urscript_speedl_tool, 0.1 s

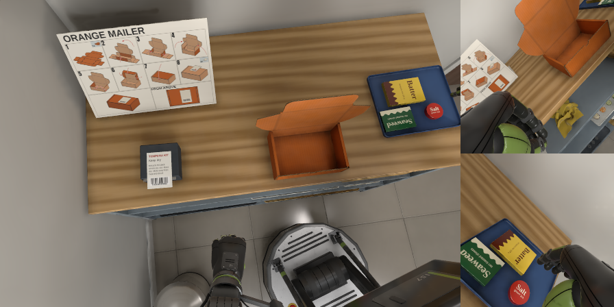R 709 862 350, -2 100 0, -32 0 95, 96, tips 15 -10 124, 21 104 124, 4 104 125, -13 104 122, -27 100 105. L 20 823 -50, 0 100 1, -11 1 -99, 0, tips 15 -43 124, 21 -53 125, 4 -50 125, -13 -51 121, -28 -53 110. Base. Camera 1026, 1 97 24, 100 -1 0

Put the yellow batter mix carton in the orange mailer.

speedl(in_tool([-0.006, 0.002, 0.003, 0.01, 0.02, 0.00]), a=5) # right
rq_move(1) # right
set_thumb([0.000, 0.000, 0.000]) # right
set_index([0.000, 0.000, 0.000]) # right
set_middle([0.000, 0.000, 0.000]) # right
set_ring([0.000, 0.000, 0.000]) # right
set_little([0.000, 0.000, 0.000]) # right
speedl(in_tool([0.005, -0.005, -0.001, -0.02, -0.02, 0.00]), a=5) # left
rq_move(255) # left
set_thumb([0.000, 0.000, 0.000]) # left
set_index([0.000, 0.000, 0.000]) # left
set_middle([0.000, 0.000, 0.000]) # left
set_ring([0.000, 0.000, 0.000]) # left
set_little([0.000, 0.000, 0.000]) # left
set_base([0.020, -0.201, 0.35])
